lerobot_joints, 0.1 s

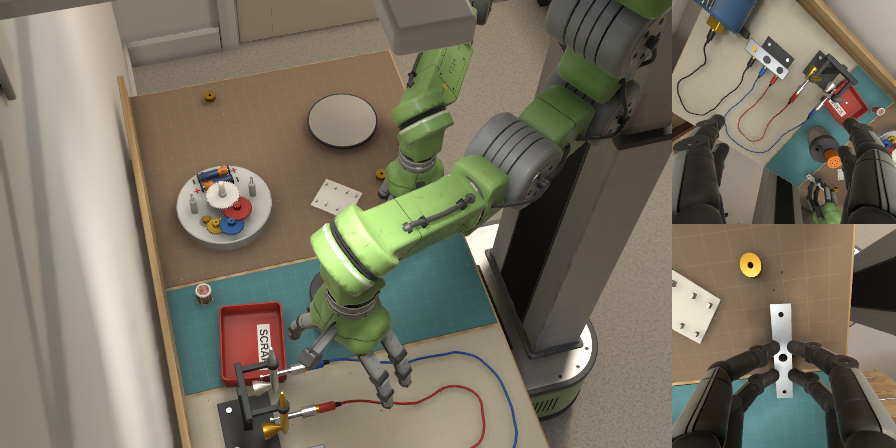R joints -58 -25 39 86 136 125 19, 247 69 25, 0 0 -100, -100 9 0, 7, tips 19 -11 145, 18 11 145, -18 12 145, -18 -14 146. L joints 30 -9 92 34 108 162 -156, 455 415 271, 0 0 -100, 60 -80 0, 126, tips 18 74 147, 18 -74 147, -18 -74 147, -18 74 147. Torso joints 780. Base. Camera 616 910 1347, -15 -54 -83, -97 26 1
{"right_j1.pos": -58.0, "right_j2.pos": -24.5, "right_j3.pos": 38.7, "right_j4.pos": 86.3, "right_j5.pos": 136.2, "right_j6.pos": 125.1, "right_j7.pos": 19.4, "right_grip.pos": 5, "right_thumb_x.pos": 18.7, "right_thumb_y.pos": -11.4, "right_thumb_z.pos": 144.8, "right_index_x.pos": 18.4, "right_index_y.pos": 11.5, "right_index_z.pos": 145.2, "right_middle_x.pos": -18.4, "right_middle_y.pos": 11.9, "right_middle_z.pos": 145.3, "right_ring_x.pos": -18.4, "right_ring_y.pos": -13.5, "right_ring_z.pos": 145.7, "left_j1.pos": 30.2, "left_j2.pos": -9.1, "left_j3.pos": 92.3, "left_j4.pos": 34.3, "left_j5.pos": 107.6, "left_j6.pos": 162.3, "left_j7.pos": -156.1, "left_grip.pos": 100, "left_thumb_x.pos": 18.4, "left_thumb_y.pos": 74.0, "left_thumb_z.pos": 146.6, "left_index_x.pos": 18.4, "left_index_y.pos": -74.1, "left_index_z.pos": 146.5, "left_middle_x.pos": -18.4, "left_middle_y.pos": -74.1, "left_middle_z.pos": 146.5, "left_ring_x.pos": -18.4, "left_ring_y.pos": 74.1, "left_ring_z.pos": 146.5, "t1.pos": 780.1, "forward.pos": 0.0, "left.pos": 0.0, "turn_left.pos": 0.0}

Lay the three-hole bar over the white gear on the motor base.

{"right_j1.pos": -56.9, "right_j2.pos": -26.4, "right_j3.pos": 44.2, "right_j4.pos": 87.3, "right_j5.pos": 131.3, "right_j6.pos": 132.8, "right_j7.pos": 14.2, "right_grip.pos": 0, "right_thumb_x.pos": 18.7, "right_thumb_y.pos": -2.9, "right_thumb_z.pos": 140.8, "right_index_x.pos": 18.4, "right_index_y.pos": -4.0, "right_index_z.pos": 138.2, "right_middle_x.pos": -18.4, "right_middle_y.pos": -3.5, "right_middle_z.pos": 138.3, "right_ring_x.pos": -18.4, "right_ring_y.pos": 4.0, "right_ring_z.pos": 137.7, "left_j1.pos": 30.2, "left_j2.pos": -9.1, "left_j3.pos": 92.4, "left_j4.pos": 34.3, "left_j5.pos": 107.6, "left_j6.pos": 162.3, "left_j7.pos": -156.2, "left_grip.pos": 100, "left_thumb_x.pos": 18.4, "left_thumb_y.pos": 74.0, "left_thumb_z.pos": 146.6, "left_index_x.pos": 18.4, "left_index_y.pos": -74.1, "left_index_z.pos": 146.5, "left_middle_x.pos": -18.4, "left_middle_y.pos": -74.1, "left_middle_z.pos": 146.5, "left_ring_x.pos": -18.4, "left_ring_y.pos": 74.1, "left_ring_z.pos": 146.5, "t1.pos": 780.1, "forward.pos": 0.1, "left.pos": 0.0, "turn_left.pos": 0.0}
